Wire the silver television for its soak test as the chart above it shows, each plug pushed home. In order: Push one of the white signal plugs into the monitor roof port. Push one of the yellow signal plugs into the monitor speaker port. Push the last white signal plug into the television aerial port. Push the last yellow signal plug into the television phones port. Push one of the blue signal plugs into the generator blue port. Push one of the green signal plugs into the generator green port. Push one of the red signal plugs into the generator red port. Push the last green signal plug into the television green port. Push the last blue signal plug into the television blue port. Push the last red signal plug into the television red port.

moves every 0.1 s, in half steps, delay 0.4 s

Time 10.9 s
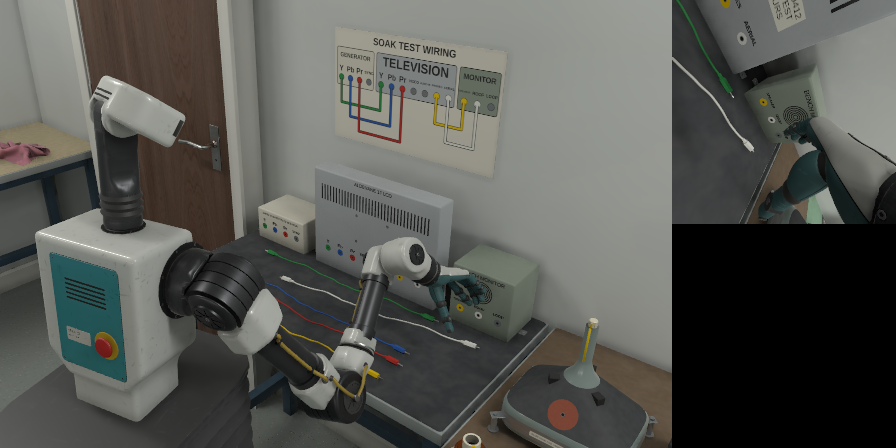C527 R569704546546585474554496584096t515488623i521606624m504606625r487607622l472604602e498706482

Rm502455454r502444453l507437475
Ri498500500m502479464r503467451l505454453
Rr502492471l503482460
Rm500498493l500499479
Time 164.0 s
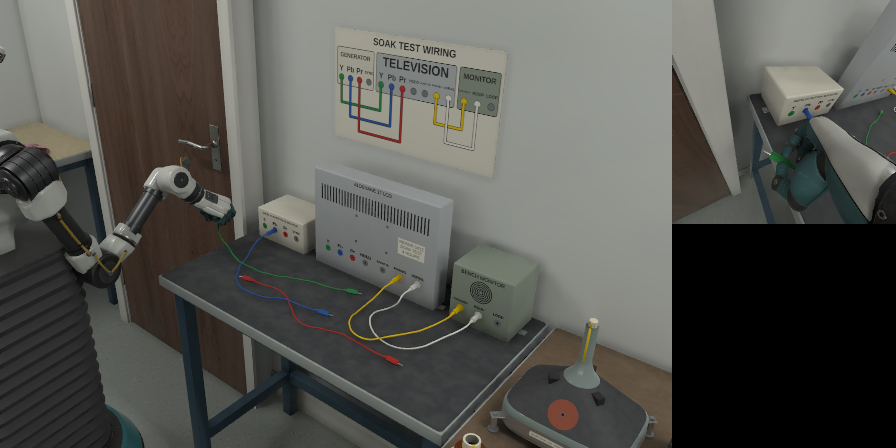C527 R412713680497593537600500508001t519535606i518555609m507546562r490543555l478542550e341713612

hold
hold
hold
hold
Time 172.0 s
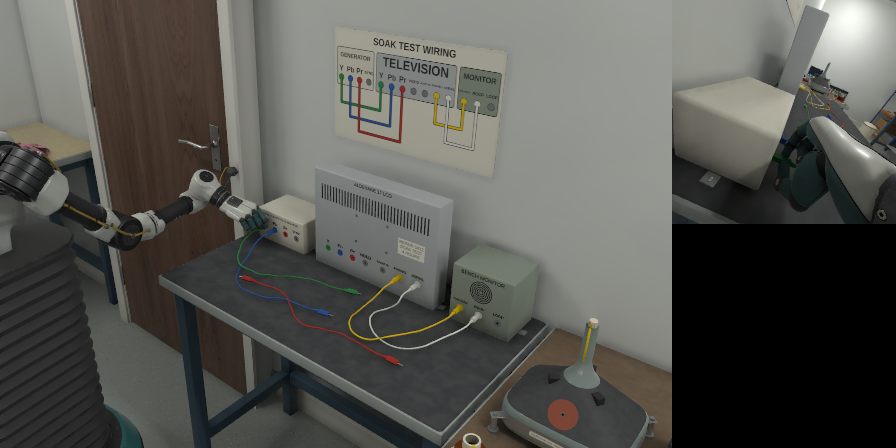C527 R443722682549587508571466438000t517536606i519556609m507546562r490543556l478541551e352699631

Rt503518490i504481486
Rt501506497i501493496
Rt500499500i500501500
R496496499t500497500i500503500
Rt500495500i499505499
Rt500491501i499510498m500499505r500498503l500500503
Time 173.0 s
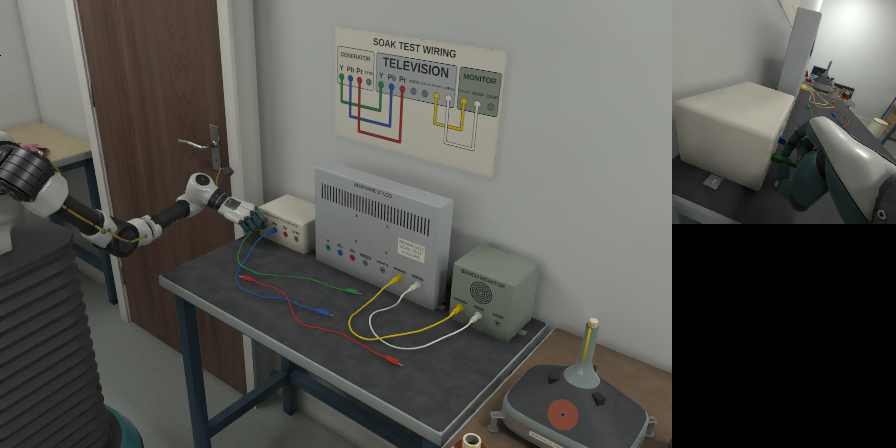C527 R443722683551585512570466438004t517533606i518559609m507546562r490543556l478541551e351700630

R489480495m500500503r500500502l500500502
R478470489m500500502
R470464479500498500500
R468462470500494500500r500500502l500500502
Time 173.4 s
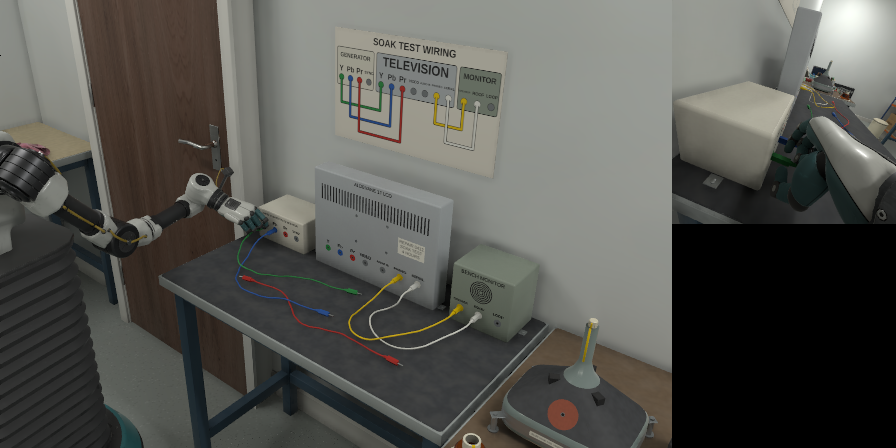C527 R443722683551585512570466438010t518529606i517565608m507543572r490541562l478540556e351700630

R471466467500488502500
R480478471497476503500r500500502
R491488475497466505500r500499501
R499494479499464506500r500499501l501499501
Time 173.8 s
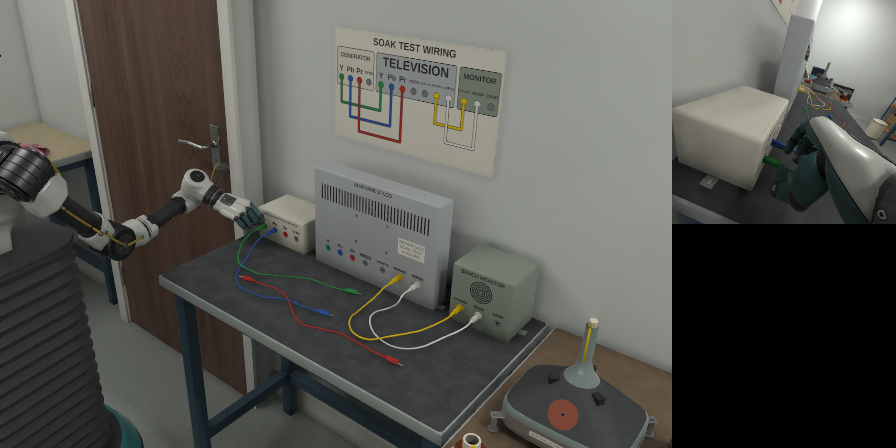C527 R439717680551585512571466438010t518529606i517565608m507543574r490541563l478540558e348702628

R502494484499462506500
R501494486499460506500
R502494484498460508500
R502494482498462508500
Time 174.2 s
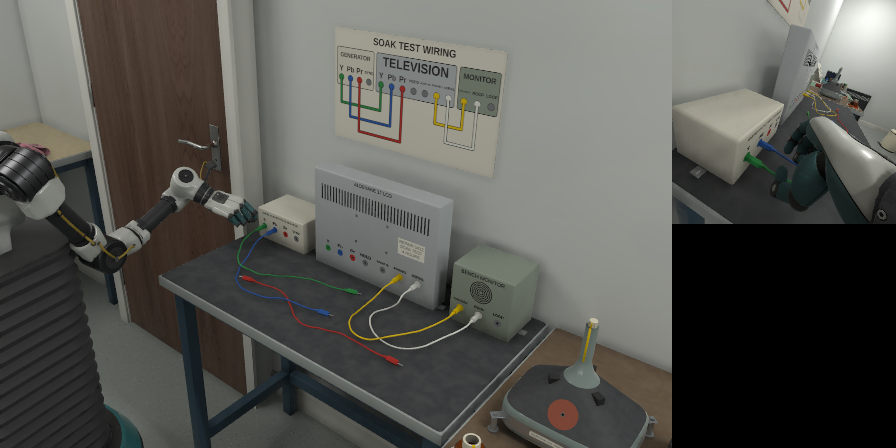C527 R435713674545587520582468453010t518529606i517565608m507543574r490541566l478540559e345710618

R502494482496462507500
R502494484497460505500
R502494484499460506500
R500494484498462508500
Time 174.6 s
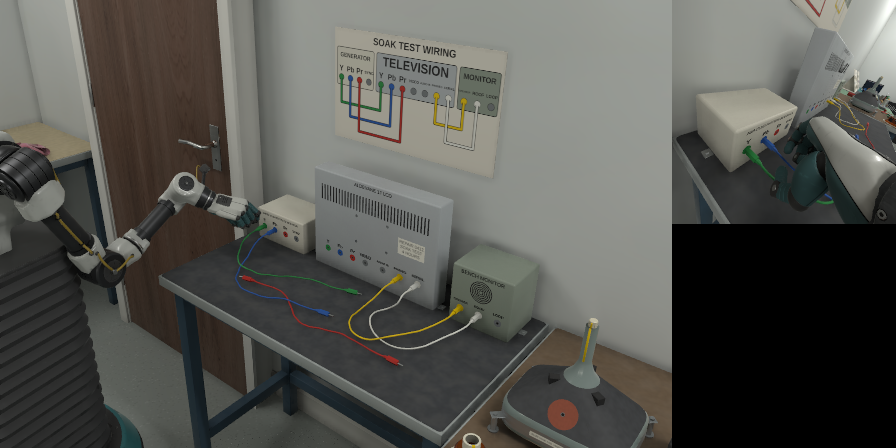C527 R435712671533589531594472479010t518529606i517565608m507543574r490540566l479539560e349713607

R500492484498462508500
R499494485498460508500
R501494486498460508500
R502494484498460508500
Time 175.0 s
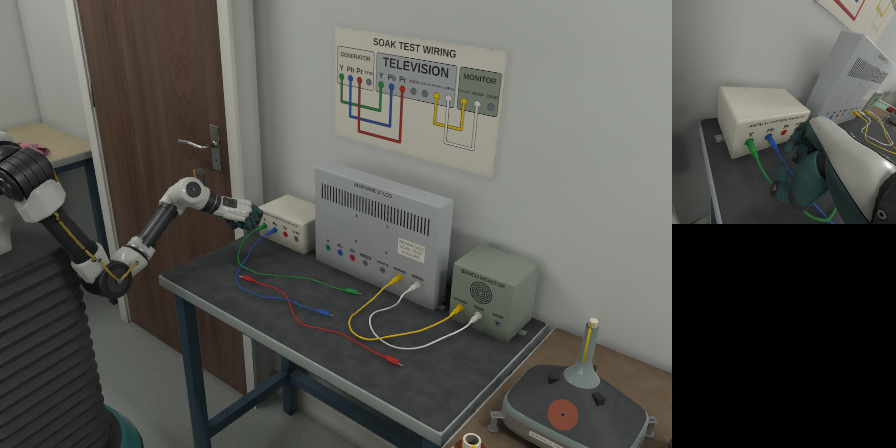C527 R436712668520591536597476506010t518529606i517565608m507543574r490540566l479539560e358712593

R502494484498460508500
R501496486498462508500
R501496486498462508500
R501494486500462508500
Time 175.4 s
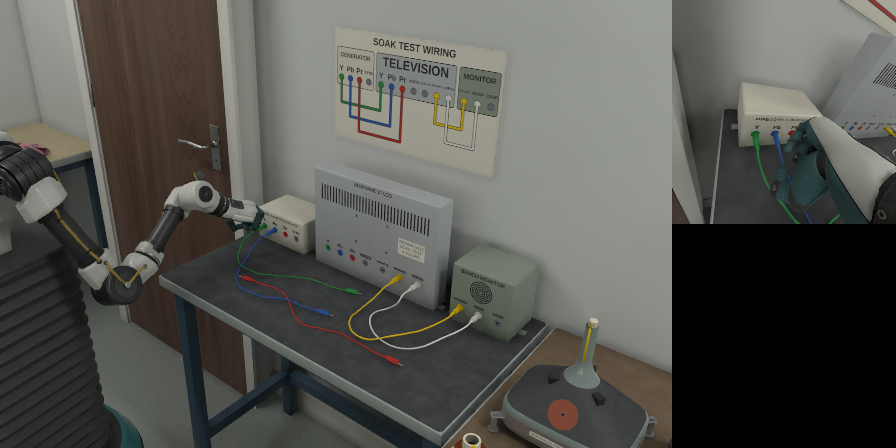C527 R436712665504592538592482534010t518529606i517565608m507543574r490540566l479539560e370706577

R500492484500460508500
R500494484498460508500
R501496486498460508500
R501496486498462508500
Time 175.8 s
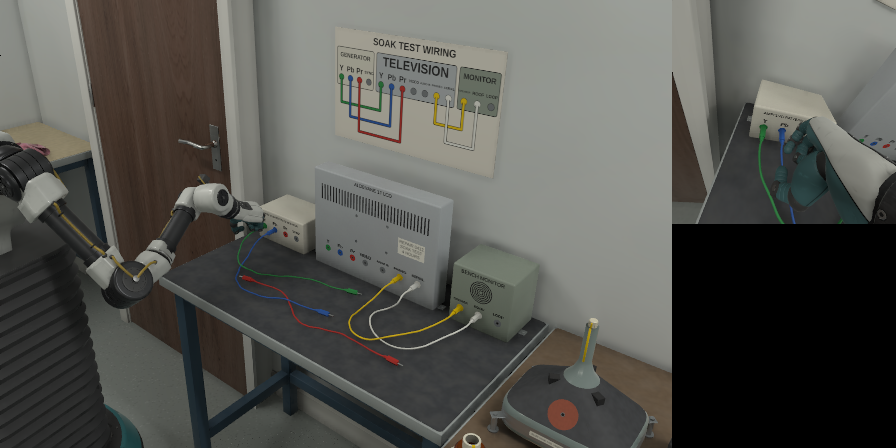C527 R436711662489593535580487559010t518529606i517565608m507543574r490540566l479539560e381695565

R501494486498462508500
R499494485498462508500
R499494487498464508500
R498494489499470506500
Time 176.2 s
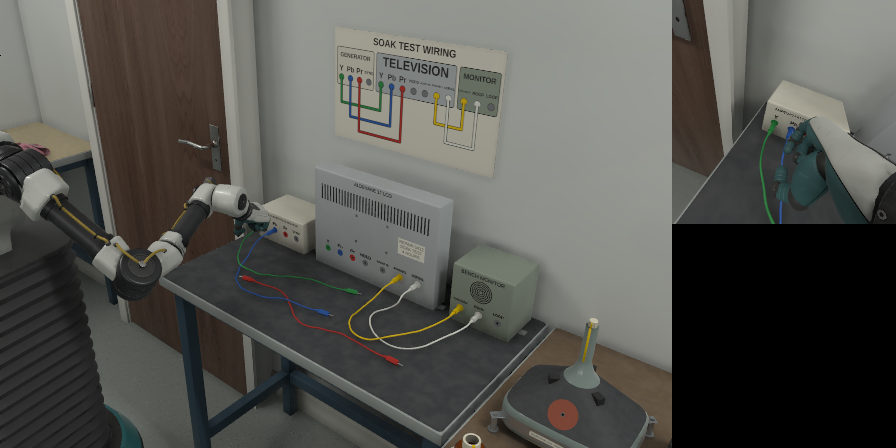C527 R436711659476592530563491577010t518529606i517565608m507543574r490540566l479539560e387687561

R497494493499478504500
hold
hold
hold
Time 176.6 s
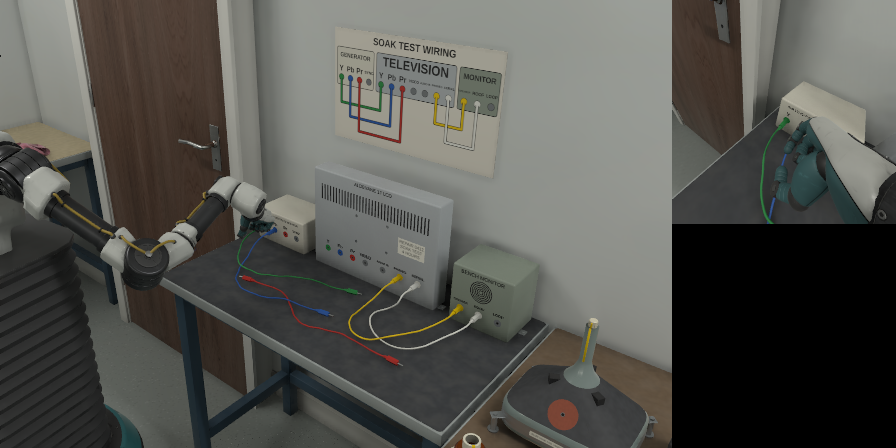C527 R436711655463591519538496592010t518529606i517565608m507543574r490540566l479539560e392682566

B498498496
B491493483
B482486468
B477483460
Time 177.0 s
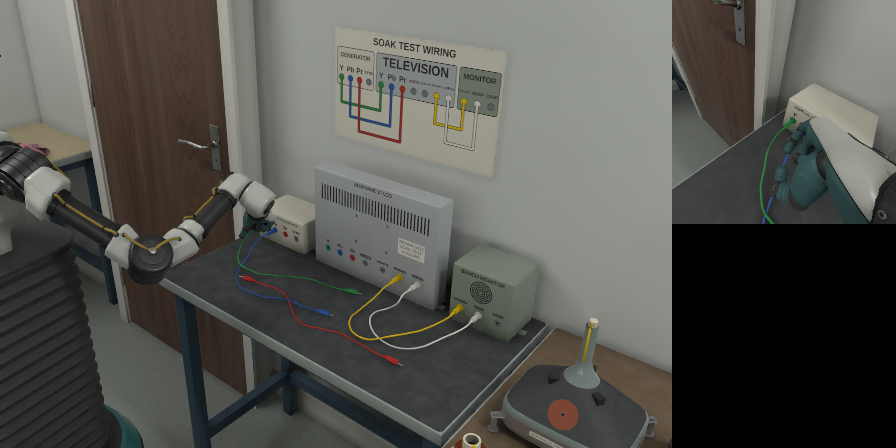C527 R436710655460590517532497595010t518529606i517565608m507543574r490540566l479539560e392682568

B478483462
B484488473
hold
hold
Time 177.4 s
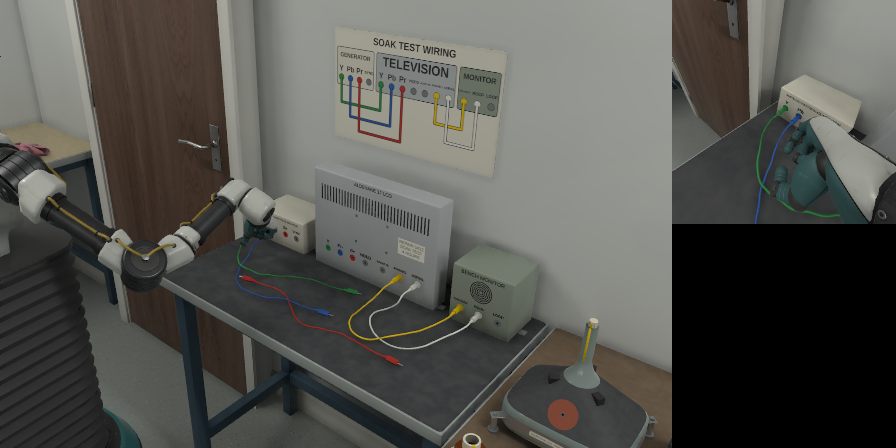C527 R440711635462590519539497592010t518529606i517565608m507543574r490540566l479539560e390681551

hold
hold
hold
hold
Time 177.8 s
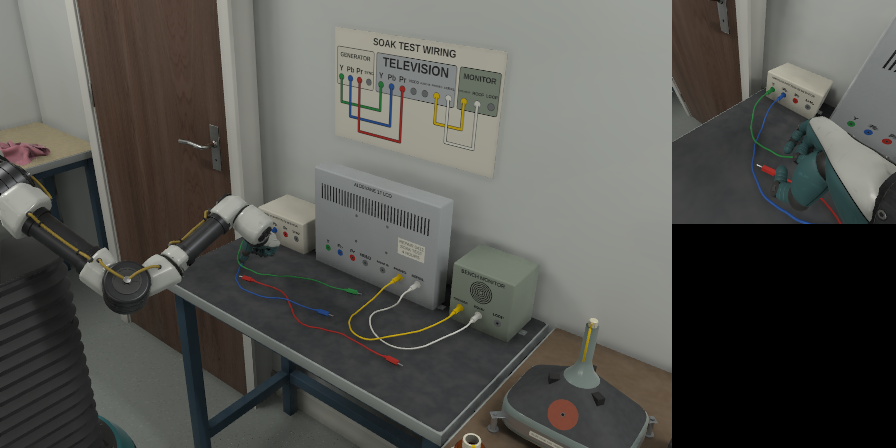C527 R442710621463590522544496590010t518529606i517565608m507543574r490540566l479539560e388682541

hold
hold
hold
hold
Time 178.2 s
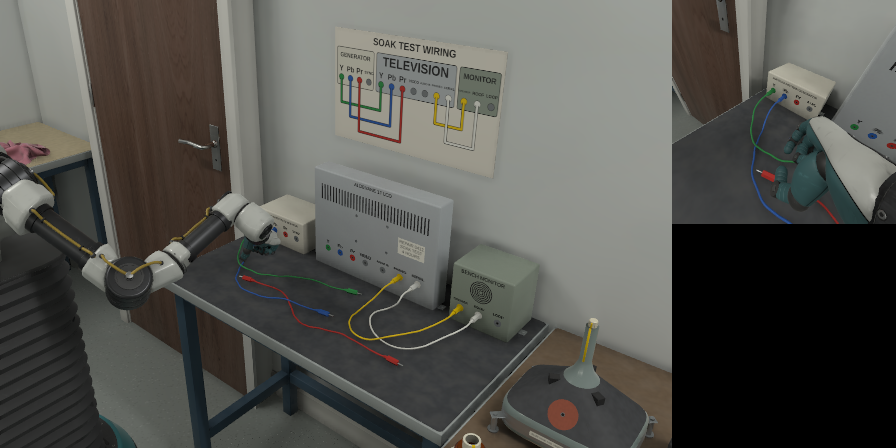C527 R442711623463590521543497590010t518529606i517565608m507543574r490540566l479539560e388682542

R498508500
R498520500
R497538503
R497548505
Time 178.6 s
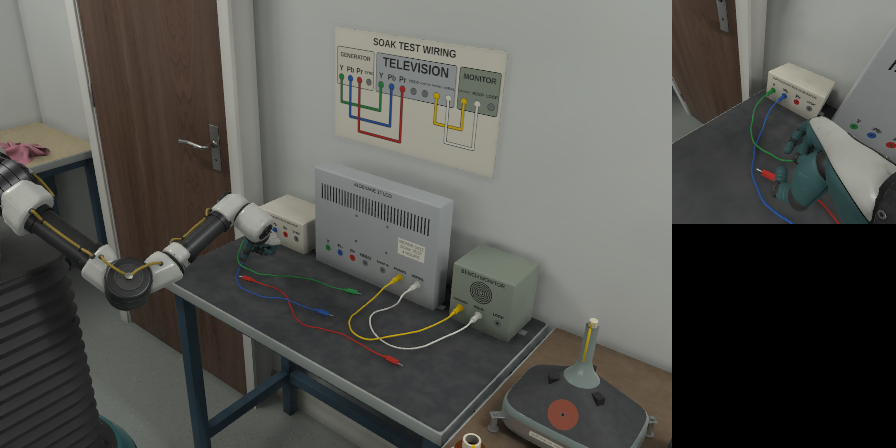C527 R442711623463590521543497590010t518529606i517565608m507543574r490540566l479539560e388682542

R497544503500500498500
R498530502
R498514502
hold
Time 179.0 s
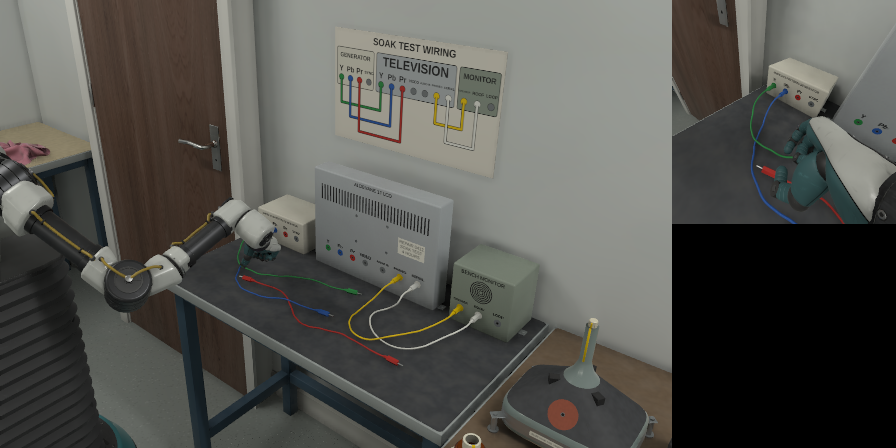C527 R442718623463590521543497590010t518529606i517565608m507543574r490540566l479539560e386686544

R498496500
hold
hold
hold
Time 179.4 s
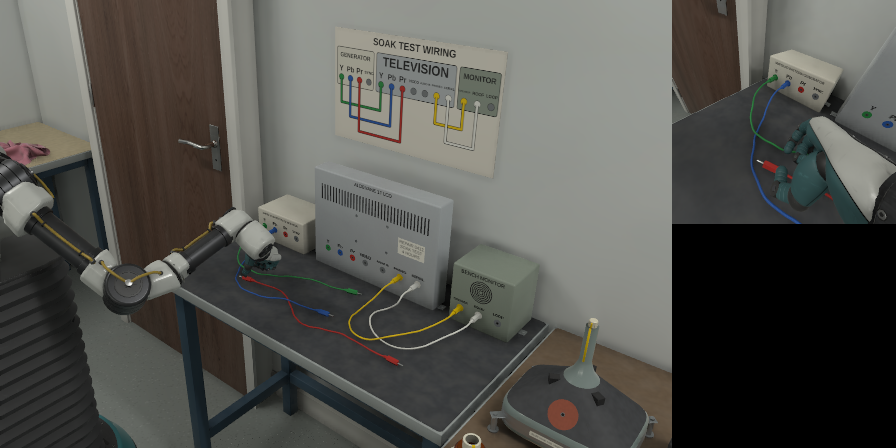C527 R442723624463590522543496590010t518529606i517565608m507543574r490540566l479539560e385687545

R498494498
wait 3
R492508500500502500500
R487520503500506500500
R485530505500508500500
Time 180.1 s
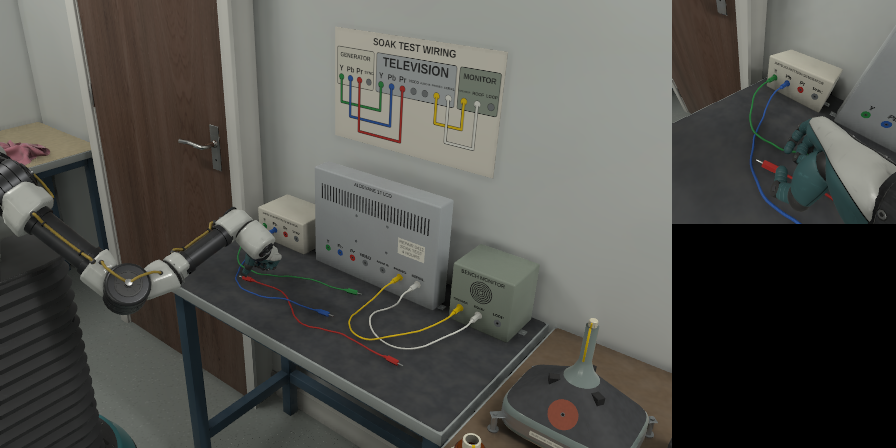C527 R442722623463591521543496590010t518529606i517565608m507543574r490540566l479539560e385687545

R487530505498506500500
R491528504498504500500
R496522501
R496516499
R496510499
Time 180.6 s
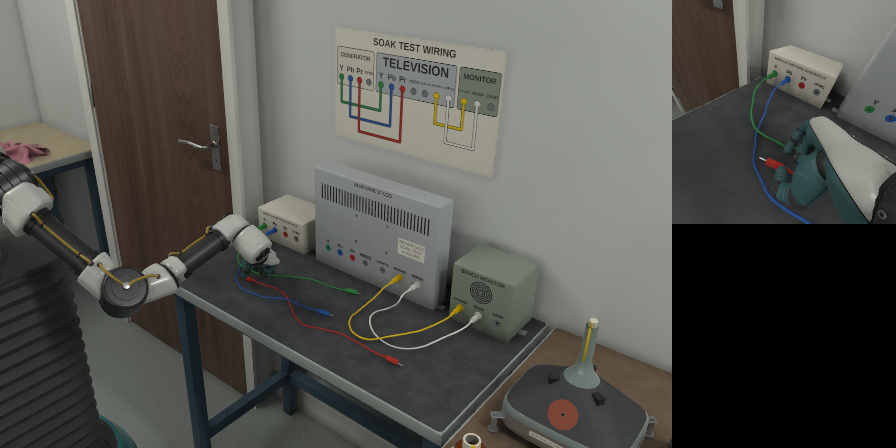C527 R441727624464591523547496588010t518529606i517565608m507543574r490540566l479539560e383690544

R498504500
Rt499500501
hold
hold
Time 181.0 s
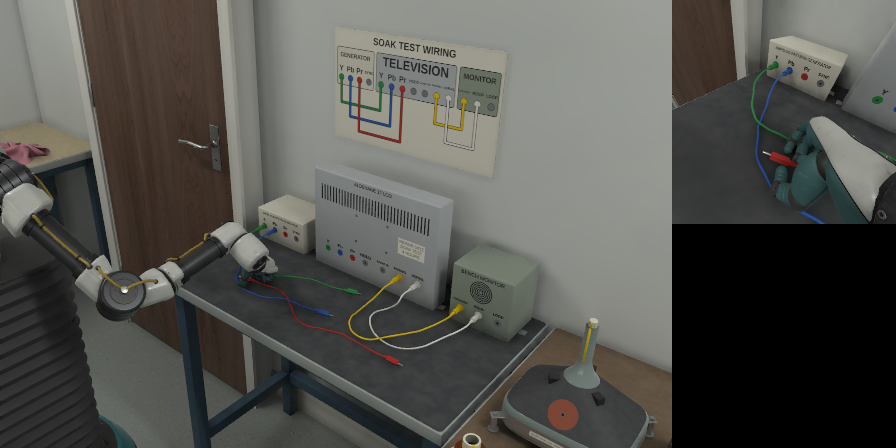C527 R440732624464591523548497588010t518529606i517565608m507543574r490540566l479539560e381692545

Rt499505501i501495500
hold
Ri500495500
Rt499504500i500495500
R497504503i501495500
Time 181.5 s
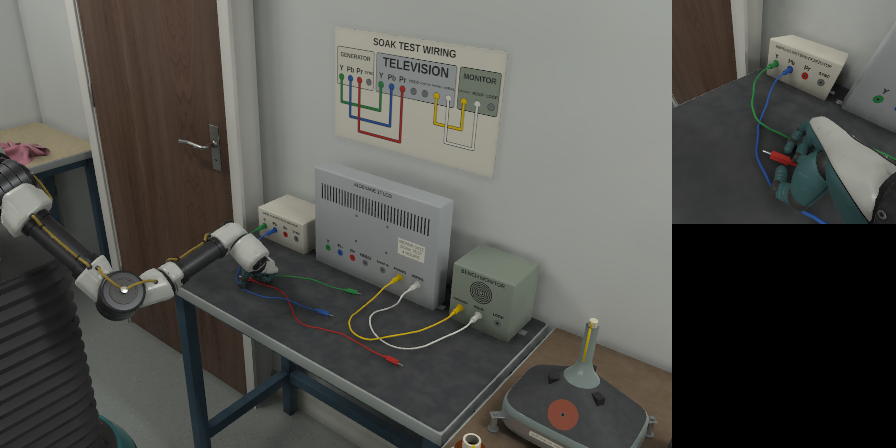C527 R440732624464591522548497588009t518530606i518564608m507543574r490540566l479539560e382692546

Rt499500500i501495500
Ri500499500
R497504503502500500500t500510495i502491494m500500499r500500499l500501498
Rt501520490i504483488m500500497r500500497l500500497
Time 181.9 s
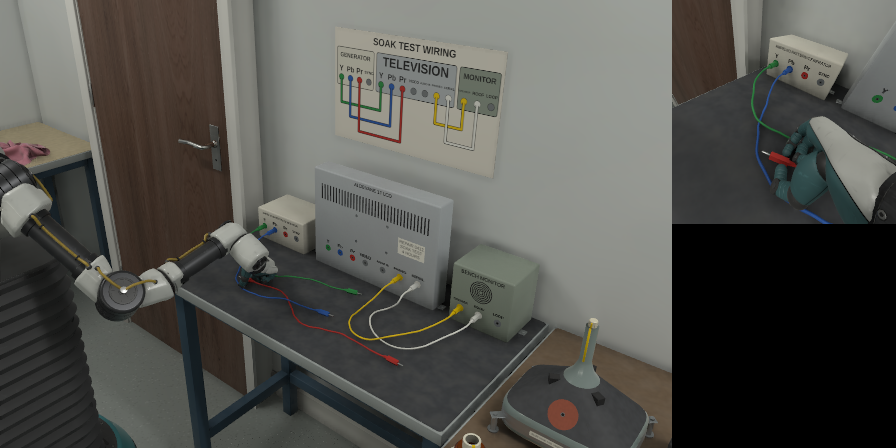C527 R440732624465591522548497588004t519531607i518557608m507543574r490540566l479539560e381692545

Rt502526484i505478482l501500497
Ri504478483m500500497r500500497l501500497
Rt502525484m500500497r500500497
R498498502m500500497l500500497
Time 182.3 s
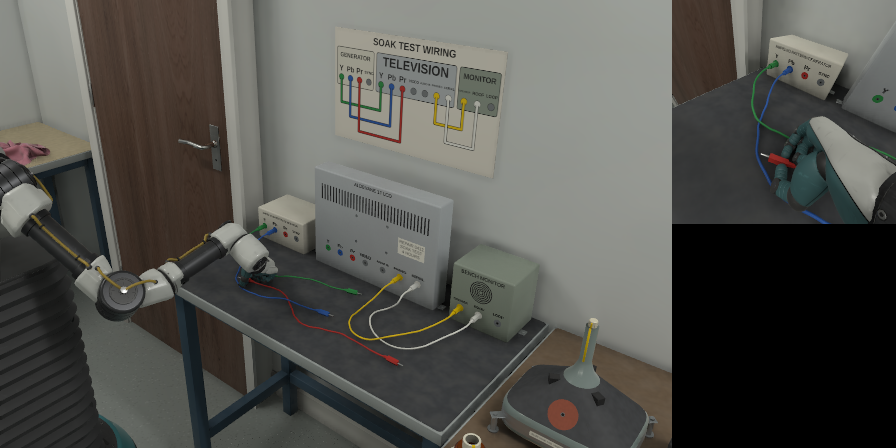C527 R440732624464591523548497588002t519533606i520555607m507543574r490540566l479539559e381692545

R498492502m500500497r500500497l500500498
R498480502m500500497r500500497l500500498
R496464501
R496454499t502522485i505479483m500500497r499501498l500501498
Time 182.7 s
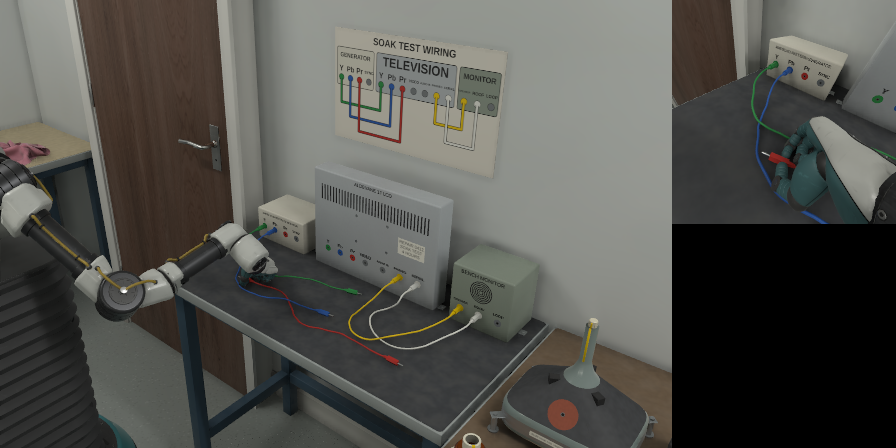C527 R440732624465591523548497588000t519534606i519555607m507543570r491540562l479539556e381692545

R496454499t502518489i504482487m500500497r499501498l500501498
R498464500t501514492i503486491r500501497l500501498
R498482500t500510494i502488493m500501497r500501498
Rl500501499
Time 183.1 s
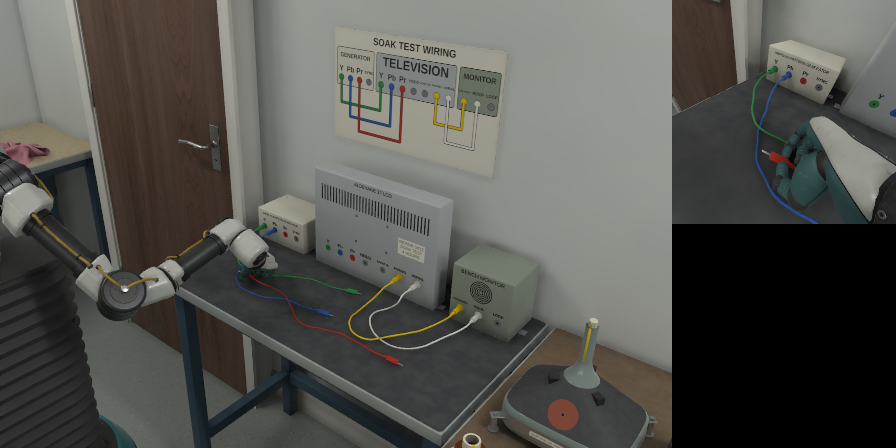C527 R440727625464591523548497588000t519535606i519555608m507543566r490540558l479539553e383690543

Rr499502499
hold
hold
R494494501500506500500
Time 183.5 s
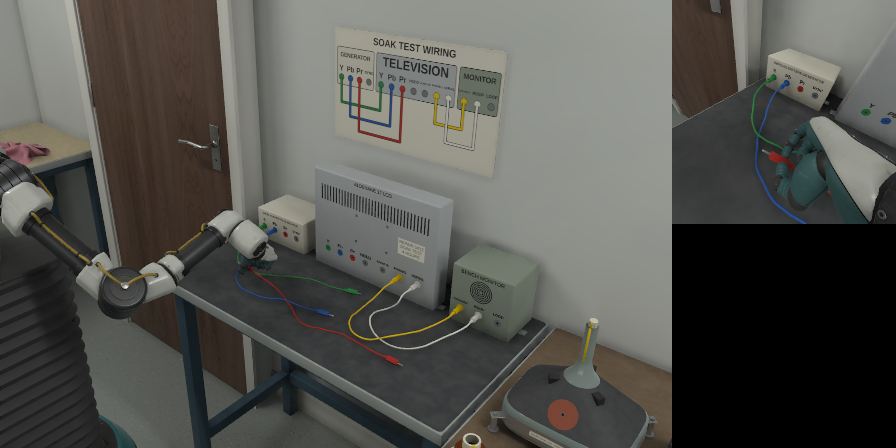C527 R440723624464591523548497588000t518535606i521555608m507544562r490541556l478541551e384688542

R491492502498514500500
R487490501498526500500
R483488502498534500500t502511494i500488492m500501501r500501500l500501500
R481486504498536500500
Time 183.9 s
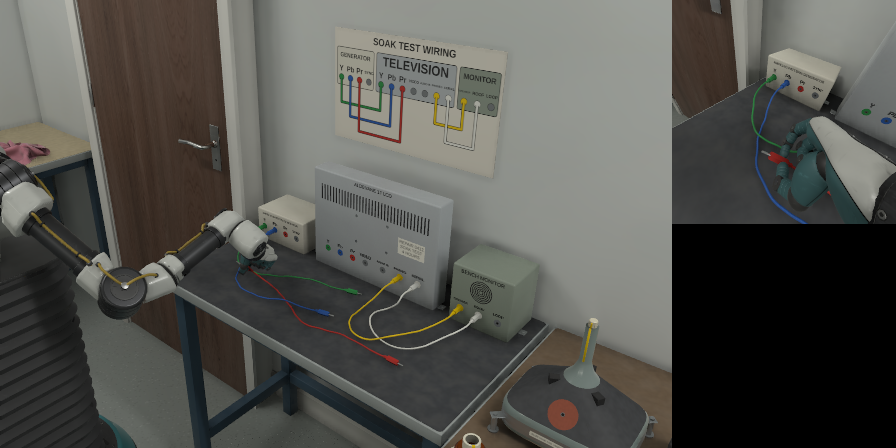C527 R440723625464590523549497587000t518535606i522555609m507544562r490542555l478541551e384688542

R480484506500538500500t502512494i501487491
R478484507500540500500t502515492i503485490
R478486507498540500500t502514492
R478486505498540500500t502515492
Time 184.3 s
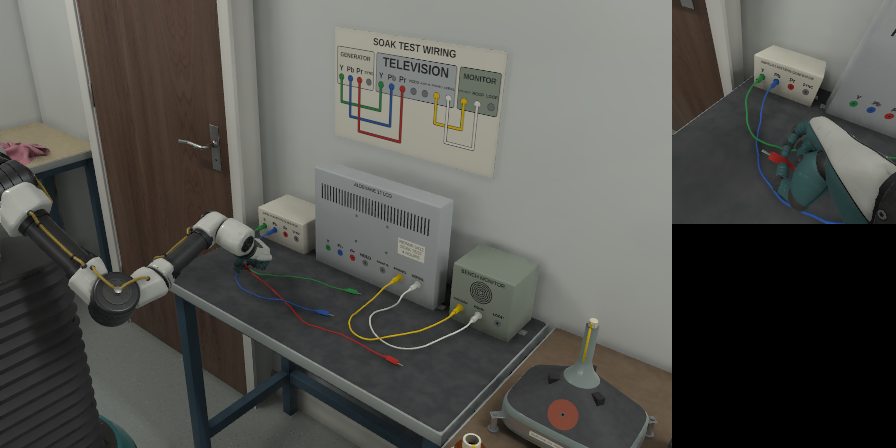C527 R437721625470591529567498574001t518535606i519555608m507545563r490543556l478542551e380689535

R480486506498538502500t502517490i503483488
R480486506498538502500t503520488i504481486
R480486506498538500500t503522486i504479483
R478486505498540500500t503524484i505478481
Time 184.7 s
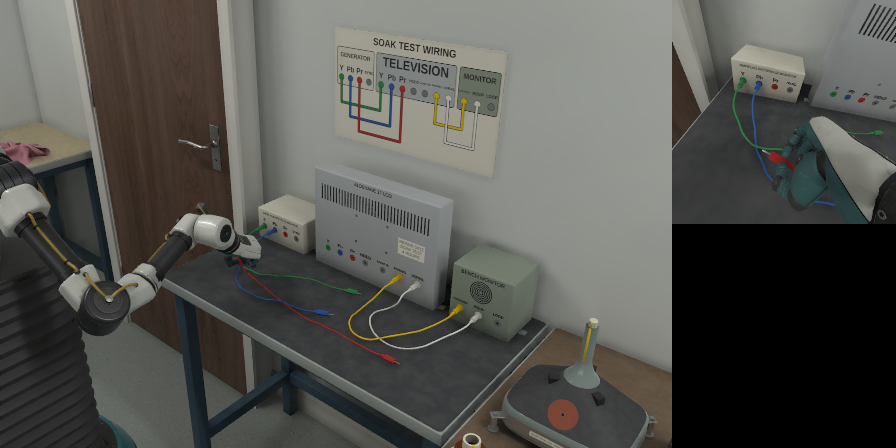C527 R434718627480591535585498552001t518534606i519555608m507545563r490543556l478542551e374693534

R480486506496540499500
R480486508496540501500
R480486508498538502500
R480488508498538500500
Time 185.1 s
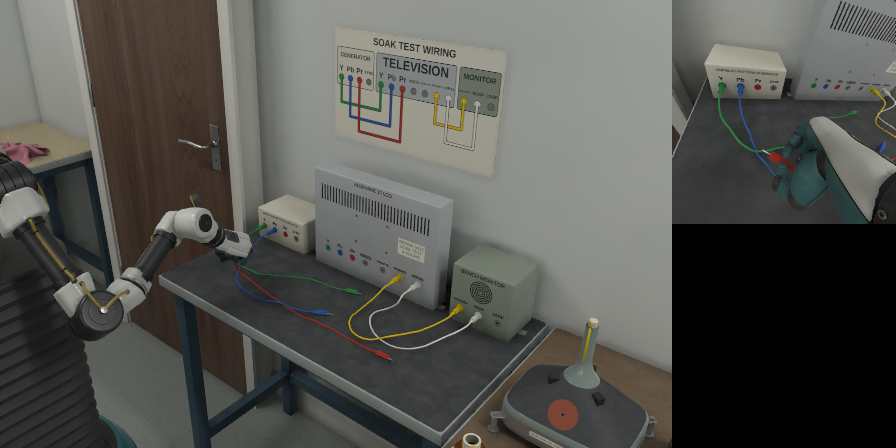C527 R431717628488592538595499530001t519535606i519555608m507545563r490543556l478542551e369700539

R480490506496536499500
R485490505496528499500
R489492504498518500500
R494494501498510500500
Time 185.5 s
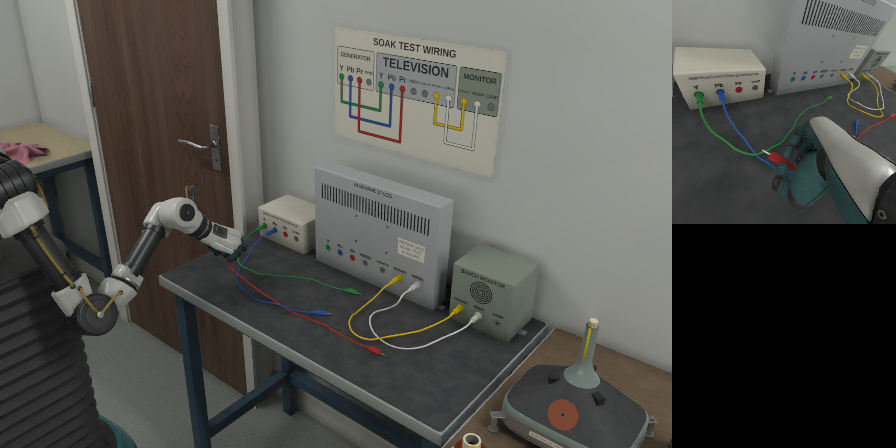C527 R427714629500592539600500499001t519535607i519555608m507545563r490543556l478542551e356713560

hold
hold
hold
hold
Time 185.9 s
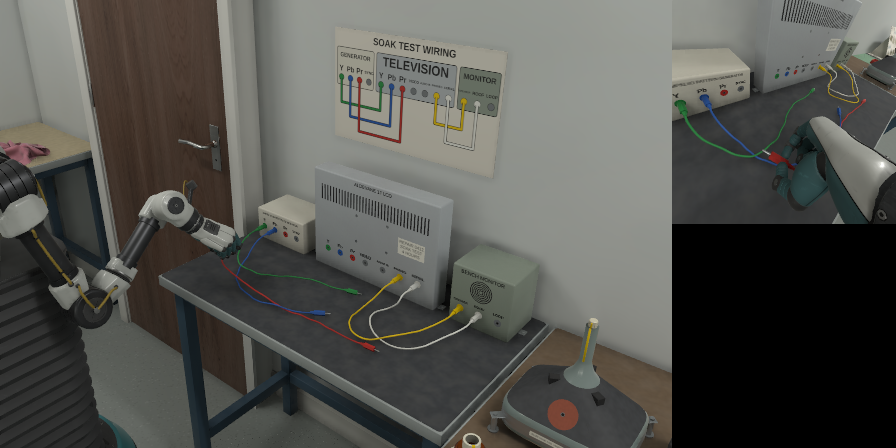C527 R425713630506593537599500484001t519535607i519555608m507545563r490543556l478542551e351715569

hold
R496498501
hold
R498496502
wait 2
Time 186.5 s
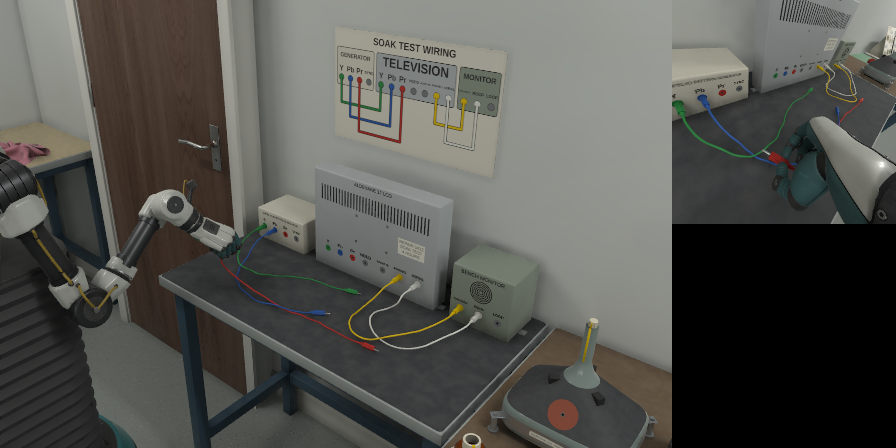C527 R425713630507593537599500483001t519535607i519555608m507545563r490543556l478542551e350715571

hold
hold
hold
B500501506
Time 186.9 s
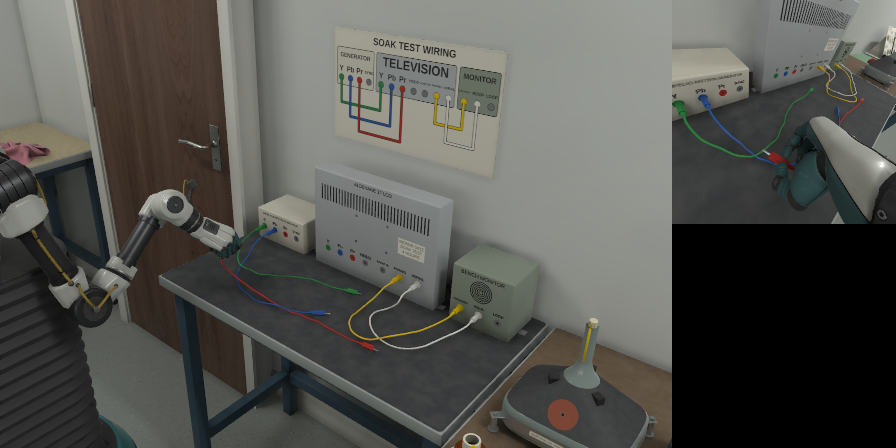C527 R425713630506593537599500483001t519535607i519555608m507545563r490543556l478542551e350715571

B500505520
B501510538
B501514553
R495496505 B501515560
Rt503520486i505481486m500500499 B501515559
Rt502516490i503485490m500500498r500501499l500500499 B501512549
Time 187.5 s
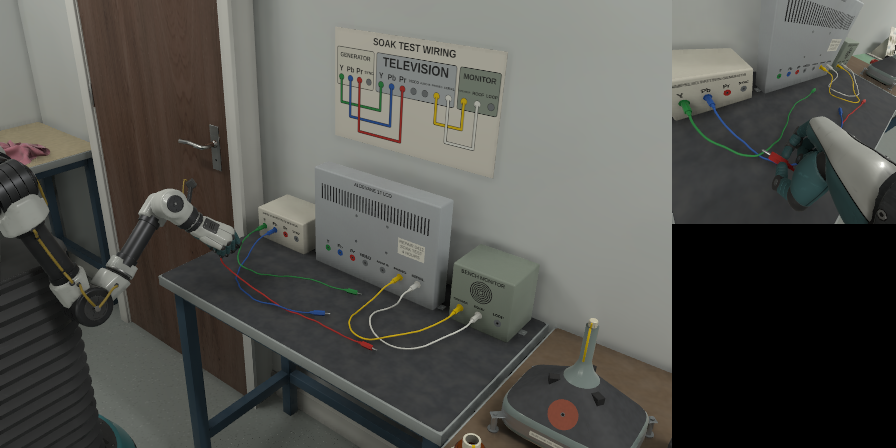C527 R424713633506593537599500486001t519534607i519555608m507545563r490543556l478542551e350715573

Rt501512493i502489493 B500508533
B500503515
Rm500500501l501500500
hold
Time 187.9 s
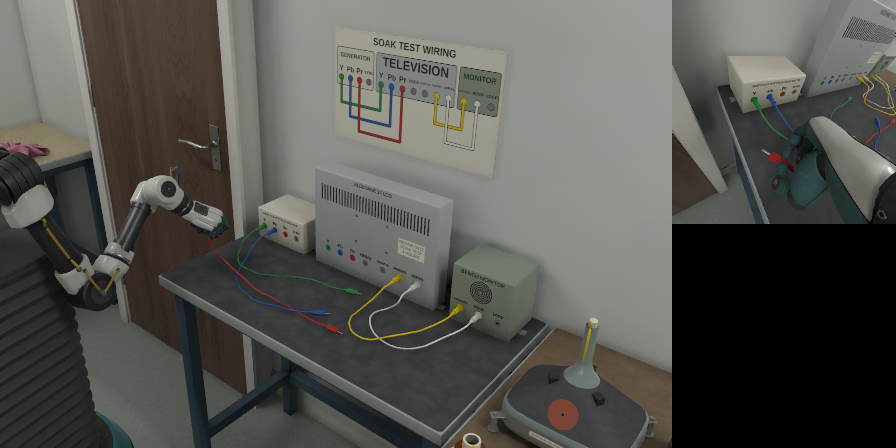C527 R409713661500593537600500502001t519534607i519555608m507545563r490543556l478542551e346715589

hold
hold
Rt502511494r500499501l500500501
hold
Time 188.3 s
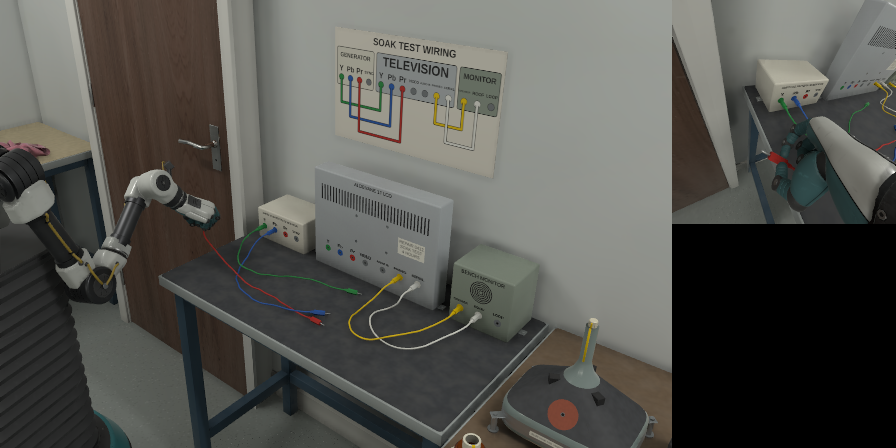C527 R404713669497593537600500508001t519534607i522555608m507545561r490544555l478542550e345715594

hold
R496498499
R487502501500502500500
R483504502500504502500
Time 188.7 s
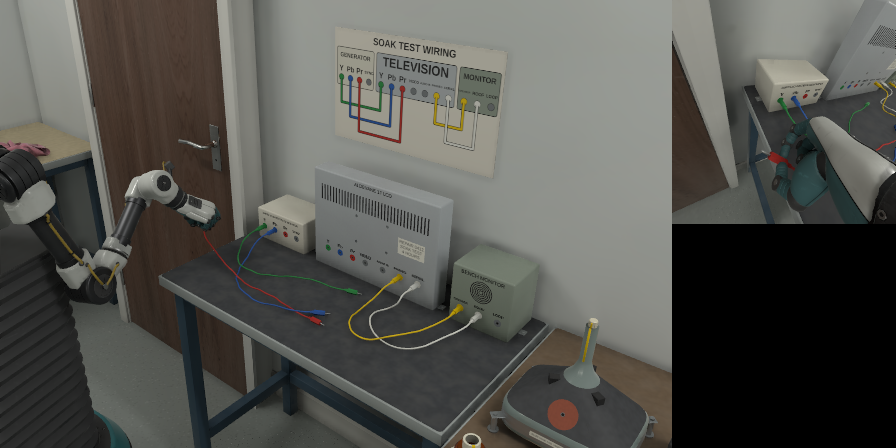C527 R404713669497593537600500508001t519534607i522555608m507545562r490544555l478542550e345715594

R497502497498512508500
R522498493495520513500
R550492487492528517500
R567486482492532519500i500488492
